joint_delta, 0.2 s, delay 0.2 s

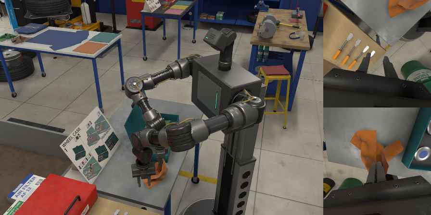R joints 84 2 -126 107 -56 -15 27, 380 -66 947, -1 0 -100, -27 -96 0, 3. L joints 94 11 -120 86 -61 5 60, 546 121 1032, 0 -1 -100, -96 26 0, 36. Torso joints 933. Base. Camera 881 1136 2168, -33 -77 -54, -91 40 -2

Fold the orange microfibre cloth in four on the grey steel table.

R492506507519487479580497 L497473490479509513432500 B500500500
